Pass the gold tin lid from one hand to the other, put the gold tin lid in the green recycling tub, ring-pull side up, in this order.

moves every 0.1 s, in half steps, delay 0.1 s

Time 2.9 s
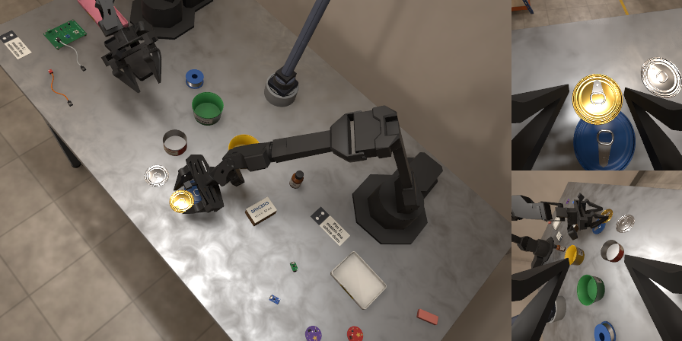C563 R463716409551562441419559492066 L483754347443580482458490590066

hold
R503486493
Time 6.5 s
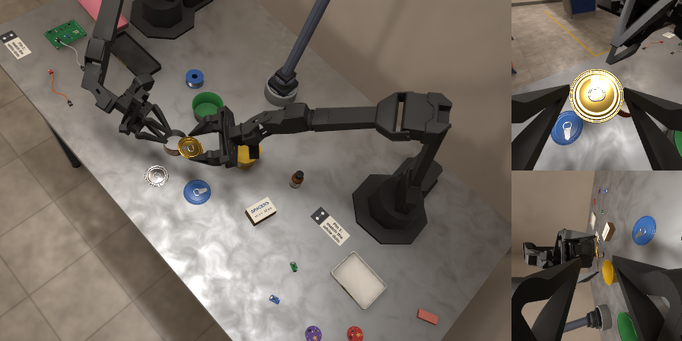C563 R478722377587532462464593496037 L488724370416554494490496599064

R521486496498500501495
R537488498499500503486
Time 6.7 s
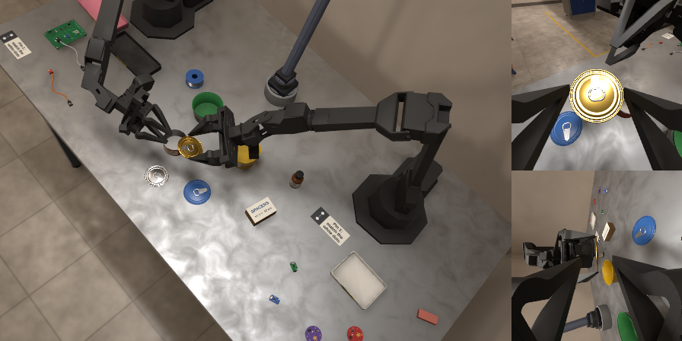C563 R478722377587532462464593496034 L488724370416554494491497600064

R551492494
R553494490498500501491
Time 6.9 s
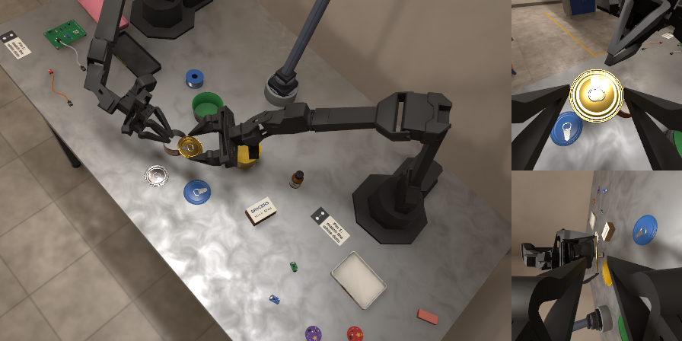C563 R482723377586533462463593497023 L488724370416554494491497600064

R542492487
R529494486
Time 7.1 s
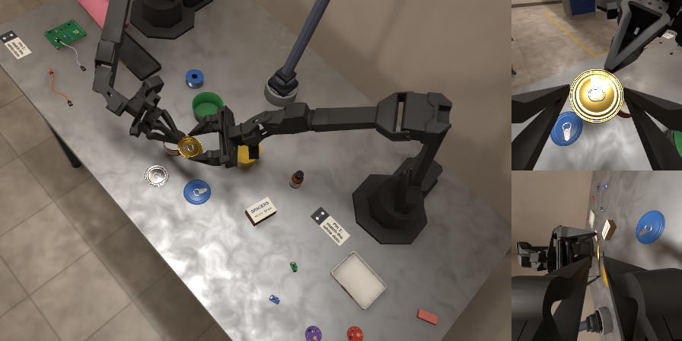C563 R486723376586534462463593497016 L488724370416554494491497600064

R516494487
hold
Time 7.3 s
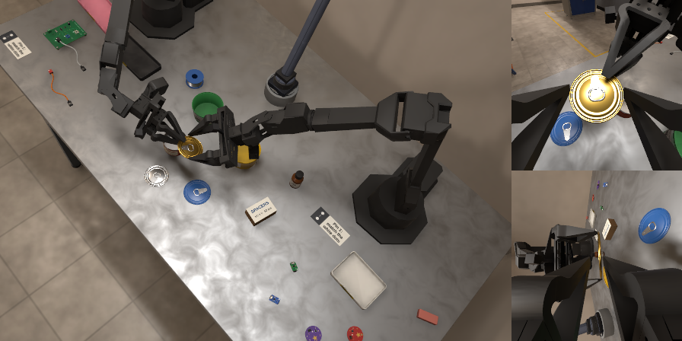C563 R488724376586534462463593497016 L488724370416554494491497600064

hold
R505482492497500499484
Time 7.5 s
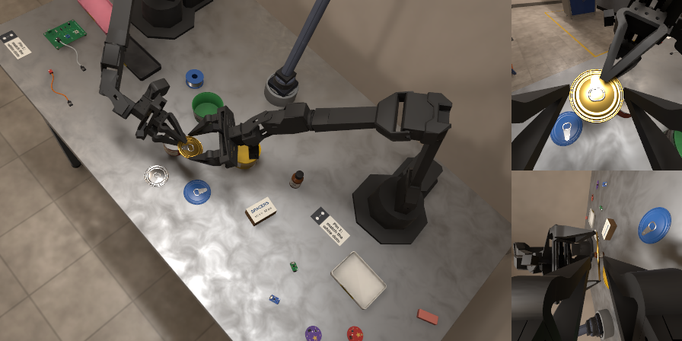C563 R488724376586534462463593498016 L488724370416554494491497600064

hold
R503484493
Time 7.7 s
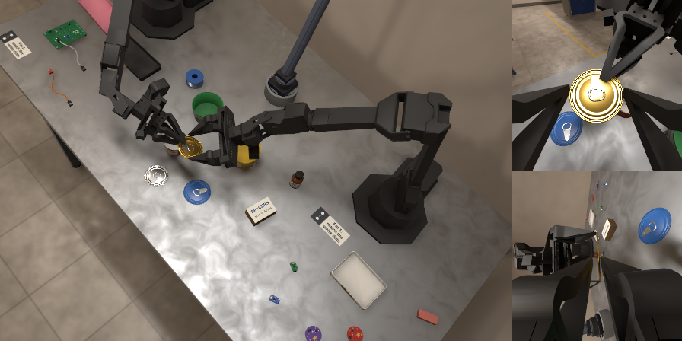C563 R487725375586534462462593498001 L488724370416554494491497600064

hold
hold
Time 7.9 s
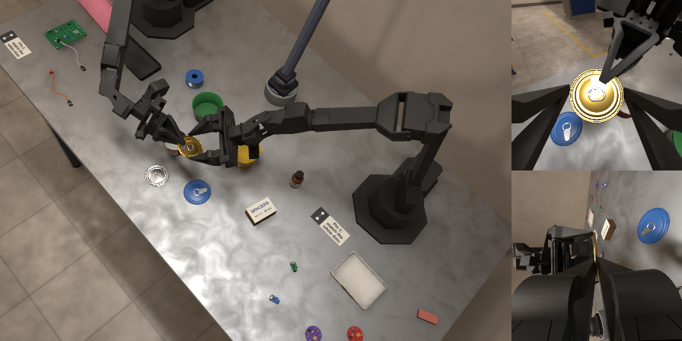C563 R487725375586534462462593498000 L488724370416554494491497600064

hold
L496478500500500504500
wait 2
R506480494 L496478500
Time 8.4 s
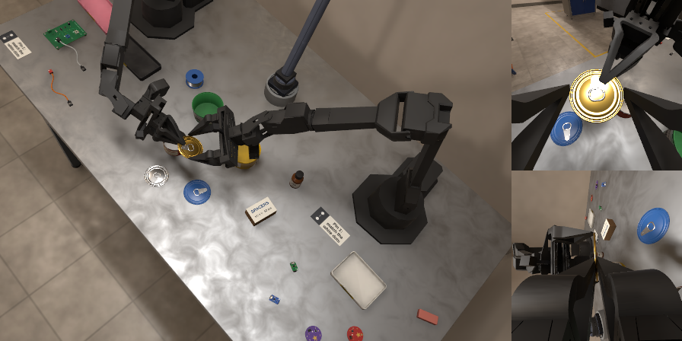C563 R487725375586534462462593498000 L488724370416554494491497600064

L496478500500500504510
hold
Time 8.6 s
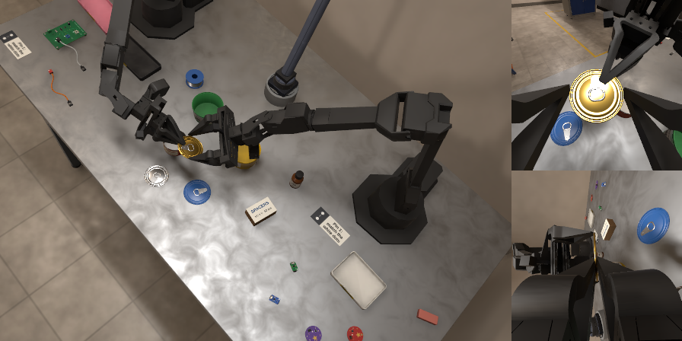C563 R487725375586534462462593498000 L488724370416554494491497600065

R507480496496502498500 L498472501
R507478500496510498500 L509460503502500506500
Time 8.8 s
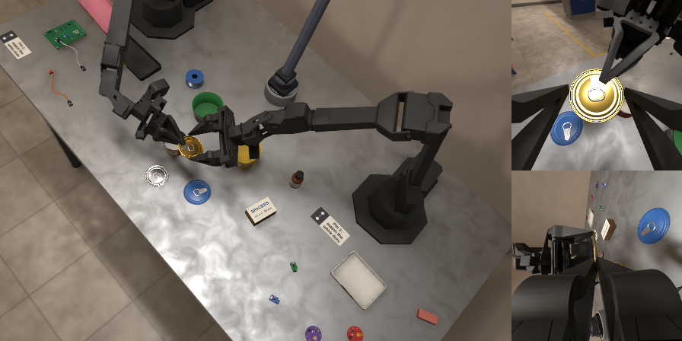C563 R488725375586534462462593498000 L489724370416554494491497600066

R512476507497518495500 L522442505
R515468519498530497500 L543424508
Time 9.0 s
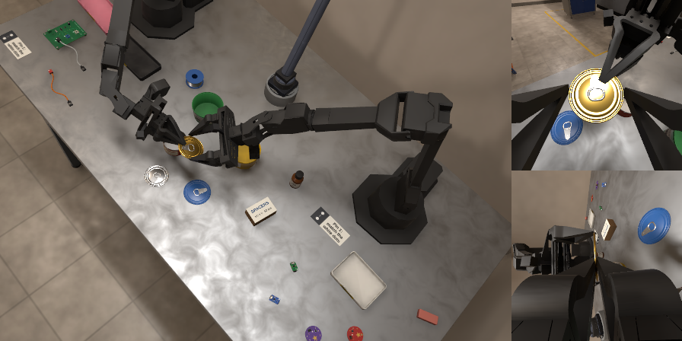C563 R488726375585534461463593500000 L489724370416555494491497600066

R519452526496538498500 L558410508
R519450533496544500500 L566408507
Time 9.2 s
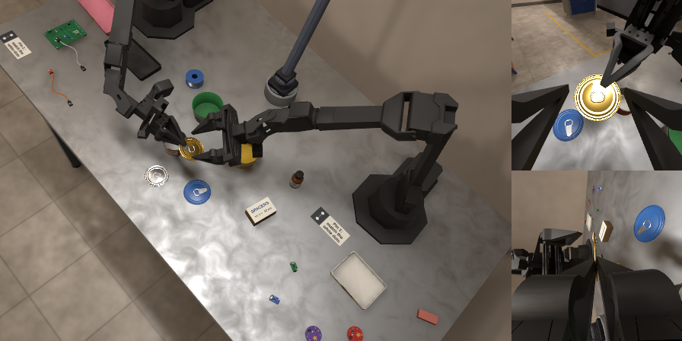C563 R489727377582534454464593504000 L492720371416554494491497600066

R518452539497546502500 L567410504
R515458545498548504500 L562420503
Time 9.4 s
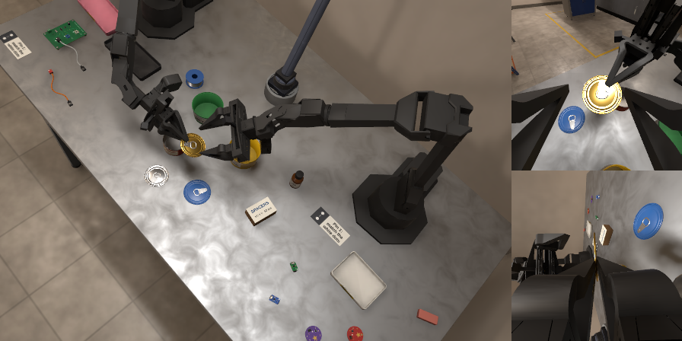C563 R490725380576535445464593509000 L497714371416554494491498600066

R513460546500548504500 L552432502
R515462550503548508500 L539448501
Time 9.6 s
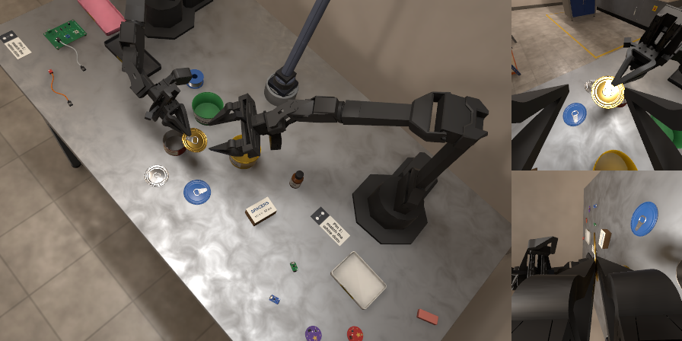C563 R491724383567537436464592514000 L502709371416553494491497600066

R515464552504546509500 L526460500
R514466558507544510500
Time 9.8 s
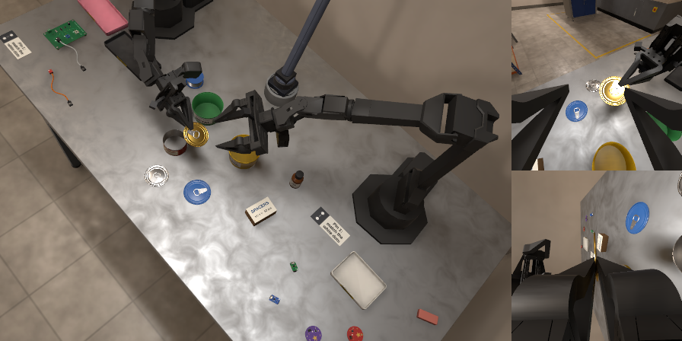C563 R493723387557540428463591521000 L505707371416554494491497600066

R511470562511544510500 L509474499
R510474563515542509500
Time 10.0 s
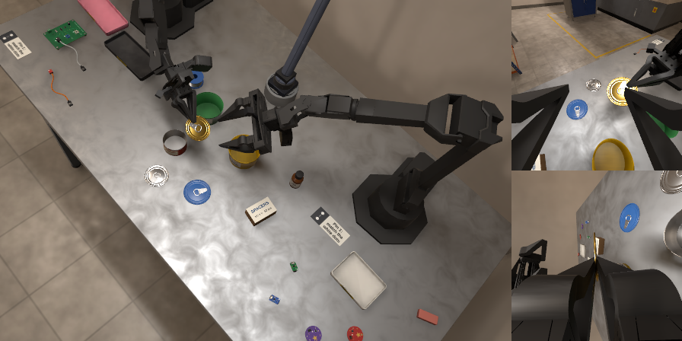C563 R494722392547544423463588528000 L506706371416554494491497600066

R512480566521540510500
R516486568526536507500
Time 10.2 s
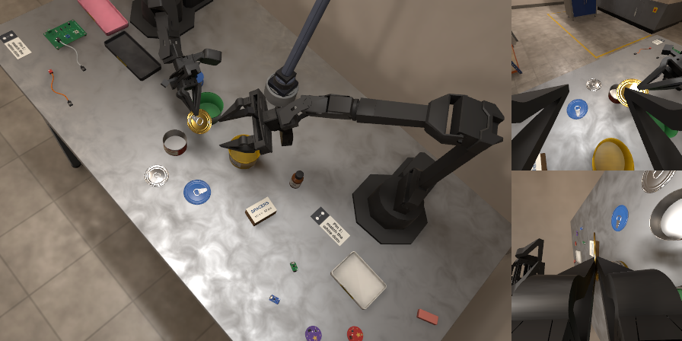C563 R495722397536550421463585537000 L506706371416554494491496599066

R514490570529532505500
R515490567531530504500
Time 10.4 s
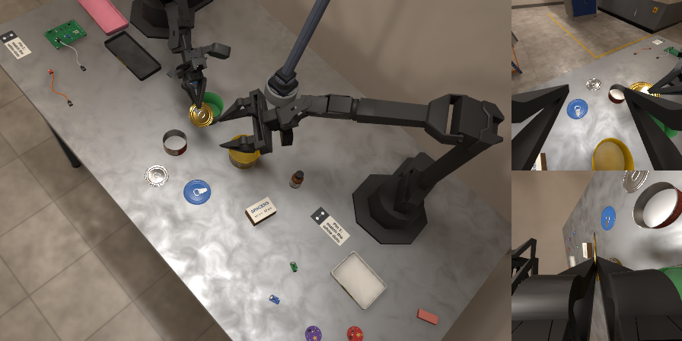C563 R496723402527557423465581548000 L506706371416554494491496599066

R511490565535526503500
R516488561538524499500
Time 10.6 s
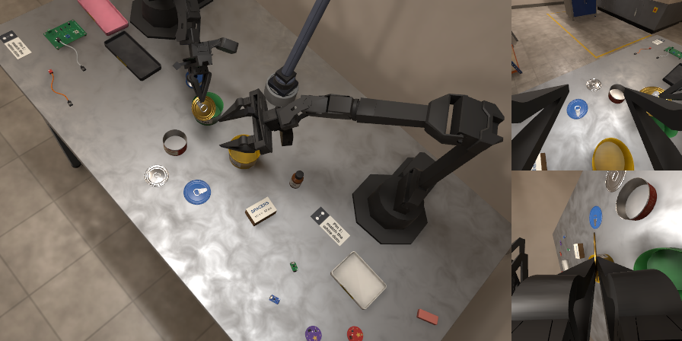C563 R497724408519566427467574559000 L506706371416554494491496599066

R517482556536518496500
R517480544527514494500
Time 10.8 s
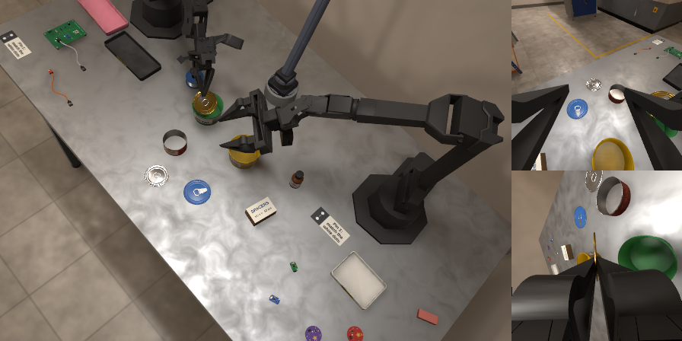C563 R497725413514574435470566569000 L506706371416554494491496599066

R515478531517508494500
hold
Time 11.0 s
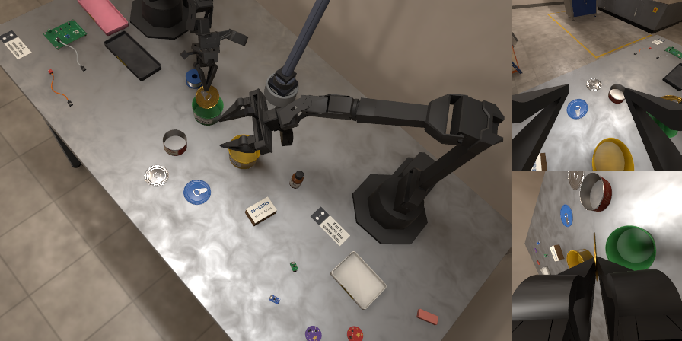C563 R498726417512580442473559576000 L506706371416554494491496599066

R509472503501502494500
hold
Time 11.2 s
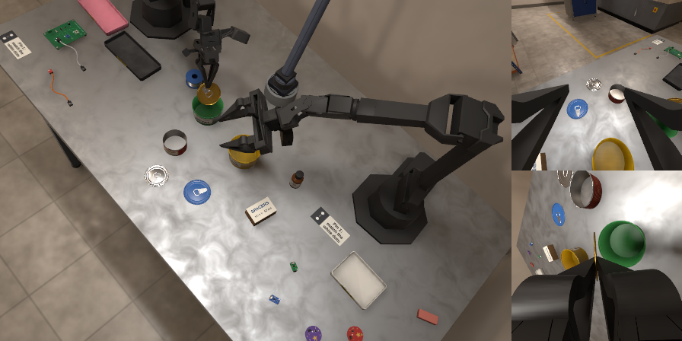C563 R499726419511582444474557578000 L506706371416554494491496599066

hold
R502506499
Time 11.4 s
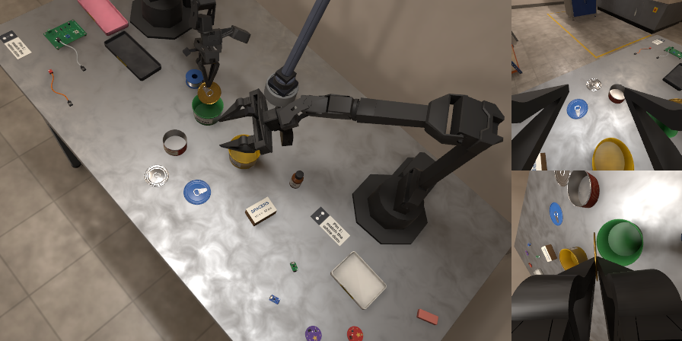C563 R499726419511583445475556579000 L506706371416554494491496599066

R499540503
R498572504
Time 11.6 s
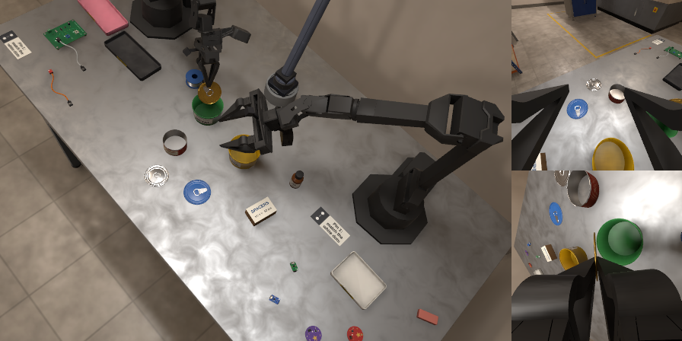C563 R499727419512582444476557579000 L506706371416554494491496599066

R499588503
R502580496
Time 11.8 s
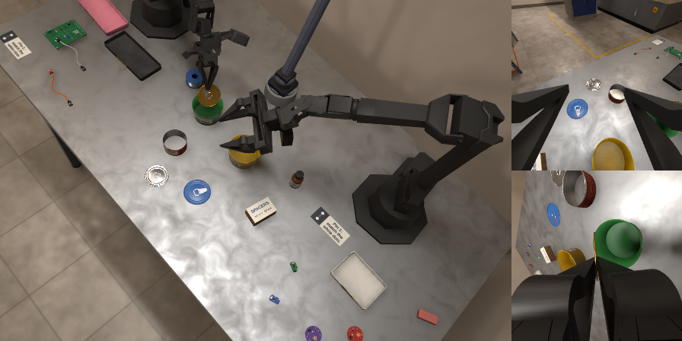C563 R498733420512582444477558578000 L506706371416554494491496599066

R506566494
R505546492
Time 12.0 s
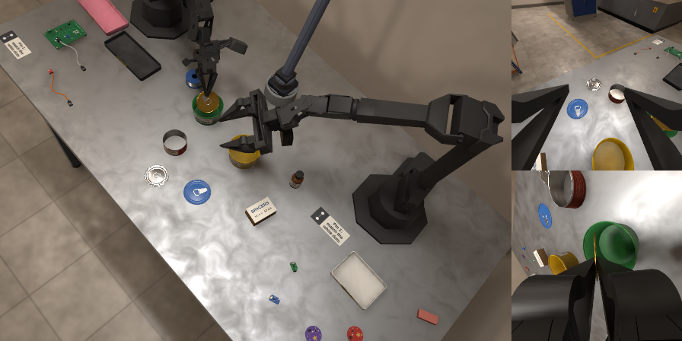C563 R498740420512582444477558578000 L506706371416554494491496599066

R502530496
R501516497
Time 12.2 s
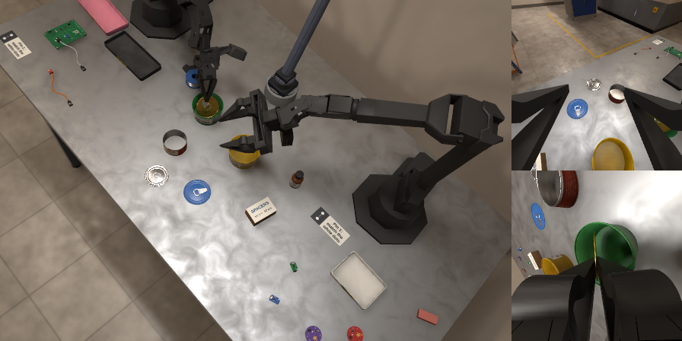C563 R498744419512582444477558578000 L506706371416554494491496599066

hold
R501500497
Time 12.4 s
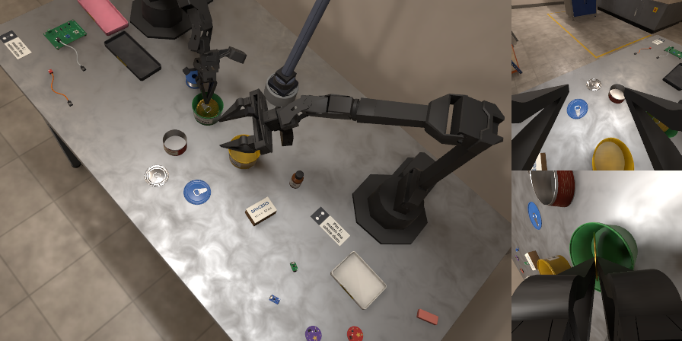C563 R499746419512582443476558578000 L506706371416554494491496599066

hold
R501496497497500499513
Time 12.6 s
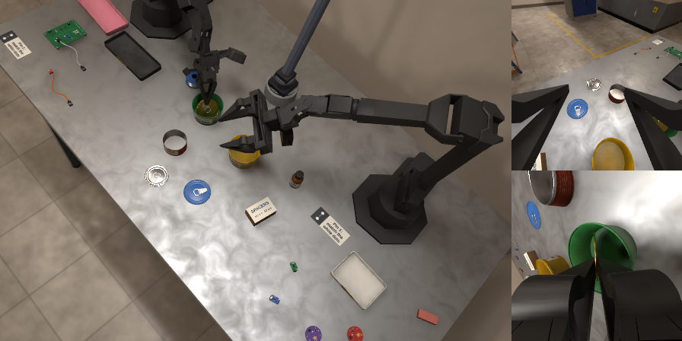C563 R499746419513582443475558578000 L506706371416554494491496599066

hold
hold
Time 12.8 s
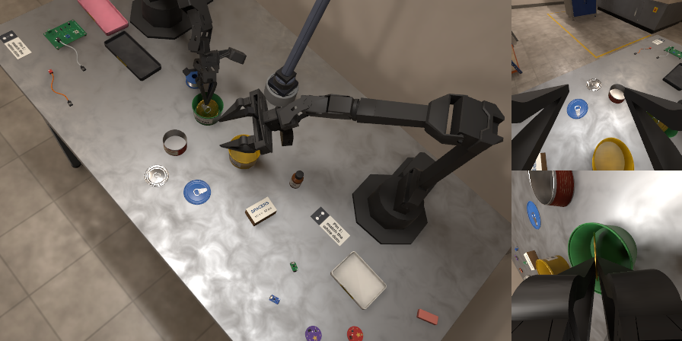C563 R498746419512581443476558578006 L506706371416554494491496599066

hold
R502494499
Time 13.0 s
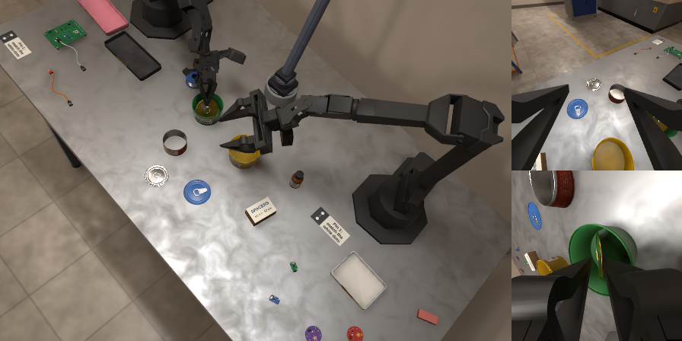C563 R498746419512581443475558578013 L506706371416554494491496599066

R502478503
R503460508496498498500
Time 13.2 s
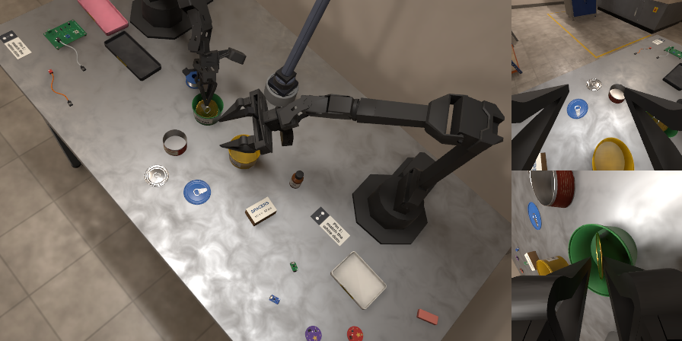C563 R498746419512582443475558578013 L506706371416554494491496599066

R500442514
R499424517494500494504
